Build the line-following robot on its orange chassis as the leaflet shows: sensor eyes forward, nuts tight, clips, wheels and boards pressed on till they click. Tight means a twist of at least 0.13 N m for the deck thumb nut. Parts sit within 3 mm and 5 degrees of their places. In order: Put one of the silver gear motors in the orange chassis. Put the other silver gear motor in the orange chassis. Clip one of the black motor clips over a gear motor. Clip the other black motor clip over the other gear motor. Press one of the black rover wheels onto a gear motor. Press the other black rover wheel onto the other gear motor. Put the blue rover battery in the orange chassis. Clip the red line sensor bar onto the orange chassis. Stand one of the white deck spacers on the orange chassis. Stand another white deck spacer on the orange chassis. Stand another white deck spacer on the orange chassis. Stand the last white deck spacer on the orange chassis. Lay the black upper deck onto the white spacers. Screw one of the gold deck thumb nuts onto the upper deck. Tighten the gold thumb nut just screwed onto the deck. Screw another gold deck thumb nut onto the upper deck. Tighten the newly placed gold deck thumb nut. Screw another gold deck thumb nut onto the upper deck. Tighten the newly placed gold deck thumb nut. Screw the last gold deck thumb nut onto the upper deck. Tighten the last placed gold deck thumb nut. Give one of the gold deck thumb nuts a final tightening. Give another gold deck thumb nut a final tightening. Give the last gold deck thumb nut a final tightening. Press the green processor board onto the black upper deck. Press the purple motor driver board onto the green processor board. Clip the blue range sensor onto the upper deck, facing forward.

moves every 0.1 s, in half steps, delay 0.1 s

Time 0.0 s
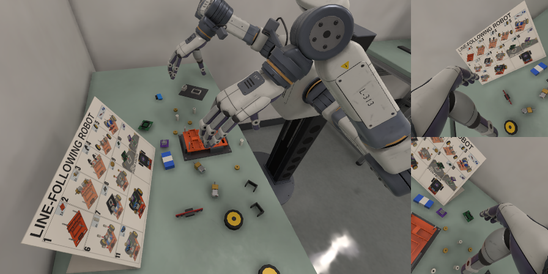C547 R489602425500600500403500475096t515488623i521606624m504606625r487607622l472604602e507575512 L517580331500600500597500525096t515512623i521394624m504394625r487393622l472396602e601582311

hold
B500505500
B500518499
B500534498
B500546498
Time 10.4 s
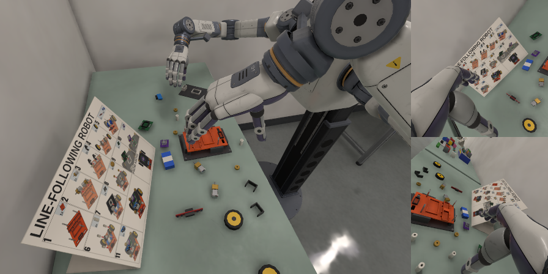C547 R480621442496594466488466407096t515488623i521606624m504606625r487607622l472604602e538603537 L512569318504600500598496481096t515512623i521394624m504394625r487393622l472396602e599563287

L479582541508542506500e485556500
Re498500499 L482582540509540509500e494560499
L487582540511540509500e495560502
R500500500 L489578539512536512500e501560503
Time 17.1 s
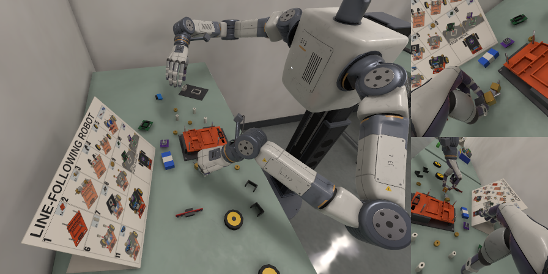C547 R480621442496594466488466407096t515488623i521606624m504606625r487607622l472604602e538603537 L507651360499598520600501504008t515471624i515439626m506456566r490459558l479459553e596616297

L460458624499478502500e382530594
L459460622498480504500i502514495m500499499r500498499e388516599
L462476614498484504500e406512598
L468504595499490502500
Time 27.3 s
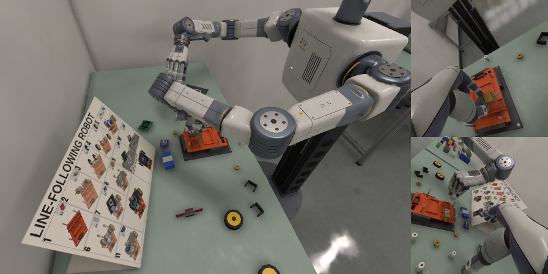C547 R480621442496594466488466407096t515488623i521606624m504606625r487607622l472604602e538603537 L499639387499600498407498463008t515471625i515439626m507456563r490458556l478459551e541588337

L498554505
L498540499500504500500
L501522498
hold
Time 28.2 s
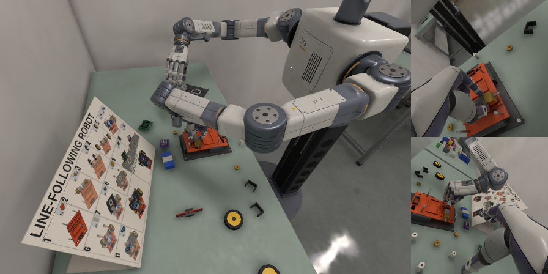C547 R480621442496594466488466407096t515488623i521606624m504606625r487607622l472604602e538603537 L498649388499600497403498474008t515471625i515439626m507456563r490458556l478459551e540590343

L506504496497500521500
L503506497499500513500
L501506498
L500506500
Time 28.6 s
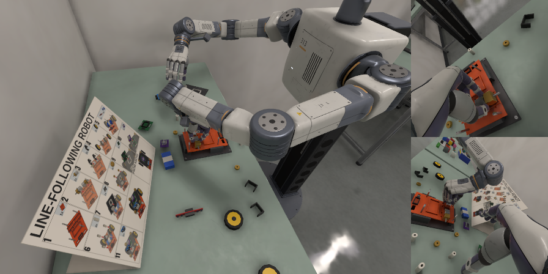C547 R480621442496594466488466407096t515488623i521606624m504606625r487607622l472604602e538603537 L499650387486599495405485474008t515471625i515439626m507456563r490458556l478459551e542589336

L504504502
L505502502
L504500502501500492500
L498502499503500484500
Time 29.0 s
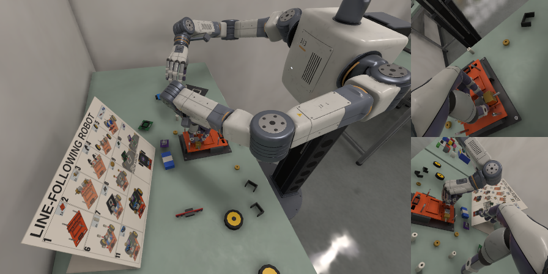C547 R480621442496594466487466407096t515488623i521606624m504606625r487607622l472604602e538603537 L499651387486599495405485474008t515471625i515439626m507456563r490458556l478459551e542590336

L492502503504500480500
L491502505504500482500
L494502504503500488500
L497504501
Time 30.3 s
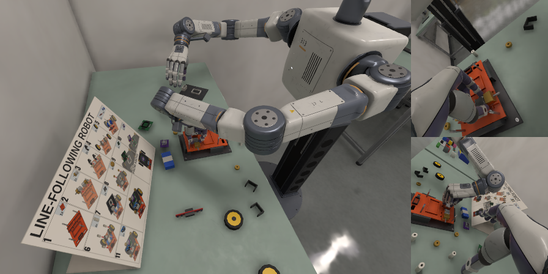C547 R480621442496594466488466407096t515488623i521606624m504606625r487607622l472604602e538603537 L498653388499600498404499473008t515471625i515440626m507456563r490458556l478459551e540592343

Lt500496499i500504499m500499500
Lt500501500i500499500m500501500r500501500l500501500
Lt500503500i500497500m500501501r500501500l500501500
Lt500505500i499495500
Lt500516499i499482499m500499504r500500503l500500503
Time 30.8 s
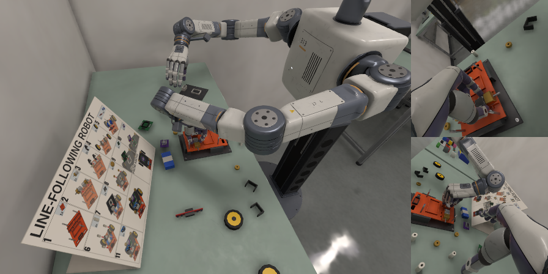C547 R480621442496594466488466407096t515488623i521606624m504606625r487607622l472604602e538603537 L498653388499600498404499473011t515473625i515438626m507456564r490459556l478459551e540592343

Lt500519499i500478499m500500504r500501504l501501503
Lt500513499m499501508r500501507l501501506
Lm499501507
Lt500501500i500498500r500500504l501501504
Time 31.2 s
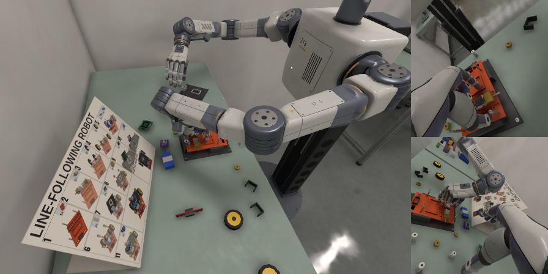C547 R480621442496594466488466407096t515488623i521606624m504606625r487607622l472604602e538603537 L498653388499600498404499473039t515491624i515417625m507456569r490460561l478460555e540593343

Lr500500502l500500502
Lm500500501r500500502
Ll500500501
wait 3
L500494500
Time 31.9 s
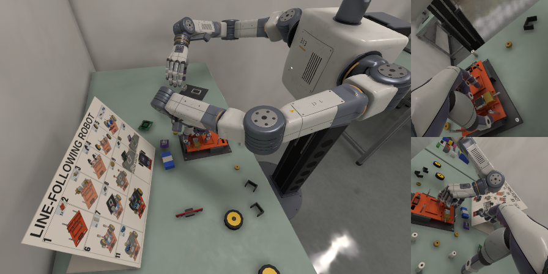C547 R480621442496594466488466407096t515488623i521606624m504606625r487607622l472604602e538603537 L498653388499600498404499473041t515492624i515415625m506457574r490460566l478461559e540593343

L500474500e498480495
L503446499
L509416495497506503500e499442478
L521402487493512506500e500428470
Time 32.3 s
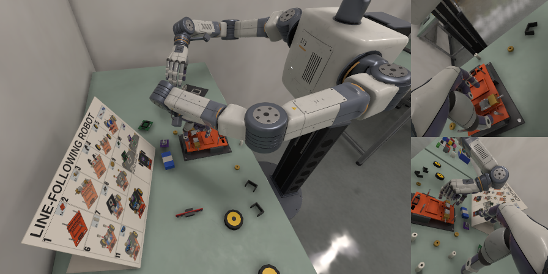C547 R480621442496594466487466407096t515488623i521606624m504606625r487607622l472604602e538602537 L499645388499600498404498474041t515492624i515415625m506457574r490460566l478461559e540589342

L550432466483524510500e512418448
L582480444472536514500e527422433
L599520430463544514500e527436444
L602538427457550514500e526450457
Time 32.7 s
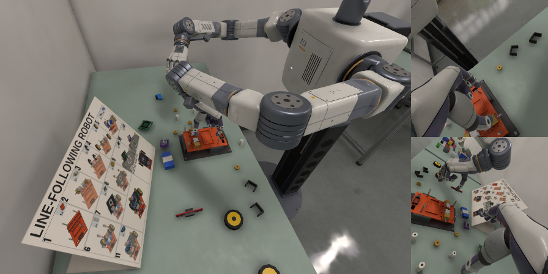C547 R480621442496594466487466407096t515488623i521606624m504606625r487607622l472604602e538603537 L510635379488598484401487494041t515492624i515415625m506457574r490460566l478461559e542573332

L603546432453552512500e513454486
L600546433450552508500e502464505
L598546432447548505500e491484520
L598548432449542501500e484510526
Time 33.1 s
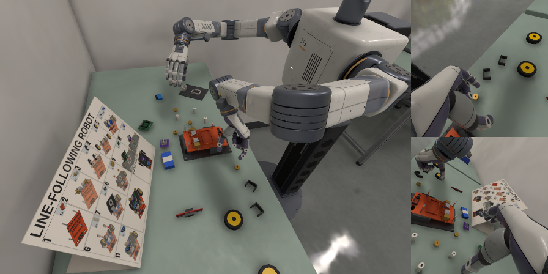C547 R480621442496594466488466407096t515488623i521606624m504606625r487607622l472604602e538603537 L531643363470586460408484536041t515492624i515415625m506457574r490460566l478461559e546563327

L589546437456534500500
L577548445465526500500
L551548464478514499500
L530544483487506499500e494552504
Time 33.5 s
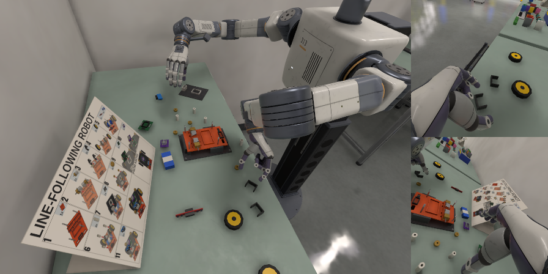C547 R480621442496594466488466407096t515488623i521606624m504606625r487607622l472604602e538602537 L548653350458572445419497558041t515492624i515415625m506457574r490460566l478461559e543568332

L512528492495502498500
hold
L500502500
hold
hold
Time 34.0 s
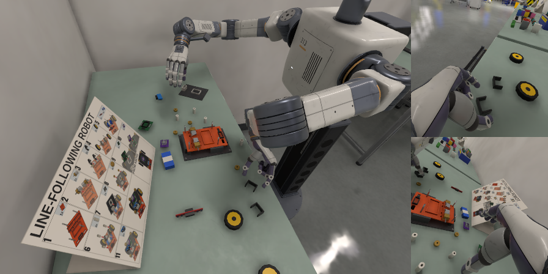C547 R480621442496594466488466407096t515488623i521606624m504606625r487607622l472604602e538602537 L550657349458571443420500560041t515492624i515415625m506457574r490460566l478461559e542575332

hold
L496514498t500495500i500506500
L495528496
L497534497500498500500t500495500i500505500
L498530499t500496500i500505500
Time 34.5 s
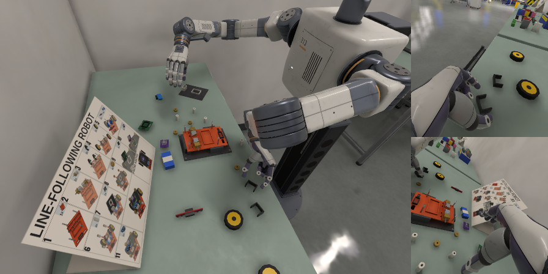C547 R480621442496594466488466407096t515488623i521606624m504606625r487607622l472604602e538602537 L549660348458571443420500559035t515488624i515419625m506457574r490460566l478461559e542577333

L500518500t500497500i500505500
Lt500497500i500505500
Lt500496500i500505500
Lt500496500i500504500
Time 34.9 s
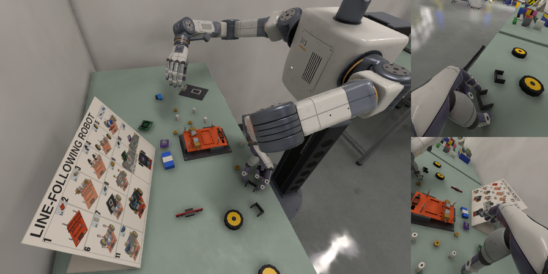C547 R480621442496594466488466407096t515488623i521606624m504606625r487607622l472604602e538602537 L549664348459571443419500559029t515484624i515425625m506457574r490460566l478461559e542580333

L500500500t500496500i500504500
Lt500496500i500504500
Lt500496500i500504500
Lt500501500i500501500
Lt500495499i500505499m500500499l501500499
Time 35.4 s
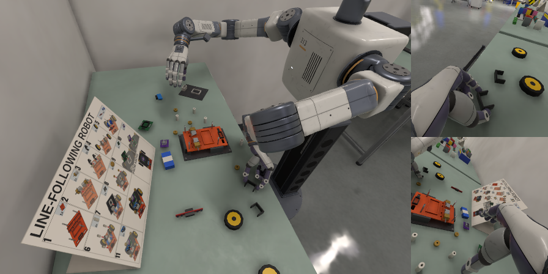C547 R480621442496594466488466407096t515488623i521606624m504606625r487607622l472604602e538602537 L549664348459571443419500559022t515480624i515429625m506457574r490460566l478461559e542580333

Lt501489498i501511497m500500497r500500497l501500497
Lt501486498i501514497
L496492505504500502500i502513497m500500497r500500497
L485474513508498501500t501486497i502514497m500500497r500500497l501499497
L466458531522494501500m500500497
L442454551541490501500m500500497r500500497
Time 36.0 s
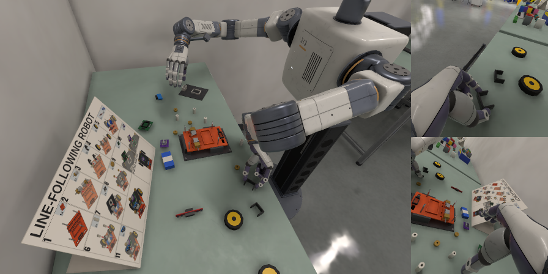C547 R480621442496594466488466407096t515488623i521606624m504606625r487607622l472604602e538602537 L548662349458572444419498558020t515479624i515431625m506457570r490460562l479461556e542578333

L425452565558484502500m500500497r500499497l500500498
L419454569570478500500
L418456566576476497500m500500497r500499497l500500498
L420458561578474493500
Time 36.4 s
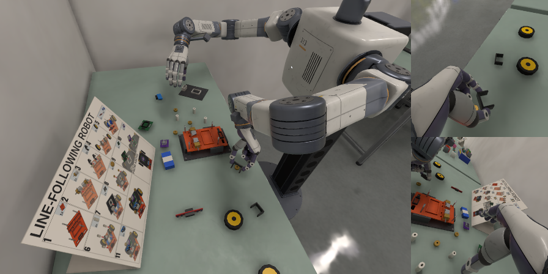C547 R480621442496594466488466407096t515488623i521606624m504606625r487607622l472604602e538602537 L535653363463588470413478544019t515478624i515431625m506457566r490459559l479460553e548568323

L424462558577474488500
L425466561578472487500m500499499r500499499l500499499e526532466
L424466562576472481500
L421466563574474476500
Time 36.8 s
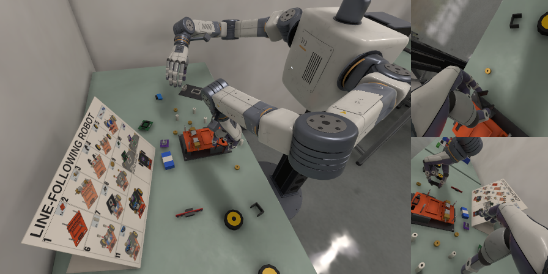C547 R480621442495594466488466407096t515488623i521606624m504606625r487607622l472604602e538603537 L519645377471595515406469511020t515478624i515431625m506456564r490459557l479460552e555572313

L418468566571476473500m500499499r499499499l500499500
L412474575569478472500e466568553
L423500569554482476500e465570563
L447542551535488485500e476578559
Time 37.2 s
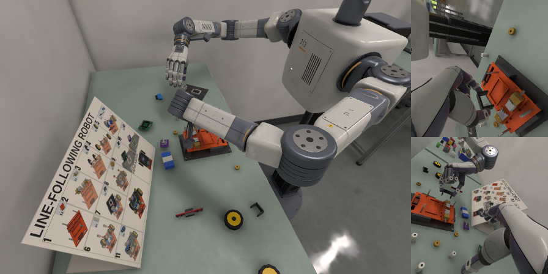C547 R480621442496594466488466407096t515488623i521606624m504606625r487607622l472604602e538603537 L502637392481581556402489483020t515478624i515431625m506455563r490458556l478458551e551584318

L474568528518494493500
L491564509
L499544502
L500520500500500500500
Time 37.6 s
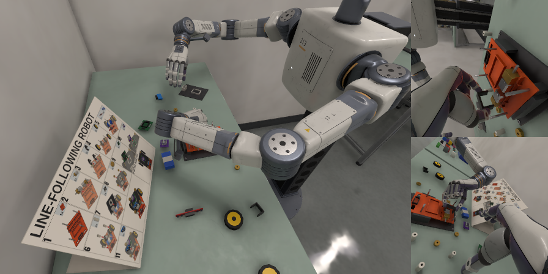C547 R480621442496594466487466407096t515488623i521606624m504606625r487607622l472604602e538603537 L495646400484571568403500477020t515478624i515431625m506455563r490457556l478458551e548597328

hold
hold
hold
L505506498514498513500
